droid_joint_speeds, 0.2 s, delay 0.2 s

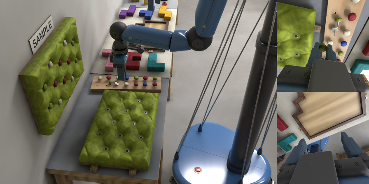R joints 6 14 100 0 -114 -6, 506 -259 219, 0 0 -100, 0 -100 0, 94. L joints 8 4 92 0 -95 7, 458 267 101, 1 0 -100, 26 -97 0, 21. Torso joints 845. Base. Camera -65 1231 886, 33 -71 -63, -92 -40 -3

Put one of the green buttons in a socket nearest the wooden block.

[0.00, 0.00, 0.00, 0.00, 0.00, 0.00, 0.00, 0.47, -0.37, 0.33, 0.00, 0.05, -0.47, 1.00, 0.000, 0.000, 0.000, 0.00]
